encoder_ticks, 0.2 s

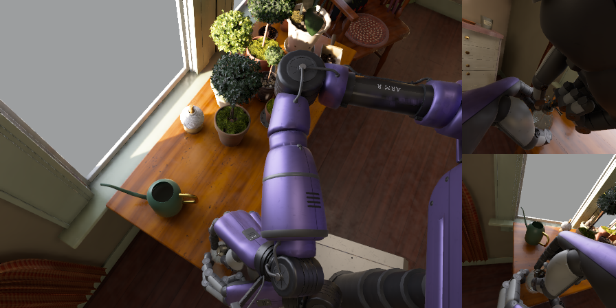R joints 91 2 -100 110 55 -109 157, 622 78 102, 18 20 -96, 69 -72 -1, 11, tips 18 54 216, 29 102 218, 11 79 109, -17 75 98, -39 74 89. L joints 0 12 -45 132 -41 -75 113, 613 78 40, 64 -52 -57, -63 -78 0, 63, tips 26 -33 218, 42 -121 219, 11 -122 219, -17 -75 98, -39 -73 89. Torso joints 396. Camera 599 203 1062, 8 -42 -90, -95 -30 5
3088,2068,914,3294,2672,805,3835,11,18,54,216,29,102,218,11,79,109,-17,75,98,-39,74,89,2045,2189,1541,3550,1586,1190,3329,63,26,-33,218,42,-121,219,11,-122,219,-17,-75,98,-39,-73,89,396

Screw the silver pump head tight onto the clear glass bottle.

3090,2065,915,3290,2681,800,3826,0,18,53,216,29,103,218,11,79,109,-17,75,98,-40,74,89,2045,2188,1542,3549,1584,1188,3328,48,29,-71,210,40,-108,216,11,-109,215,-18,-75,98,-38,-73,89,396
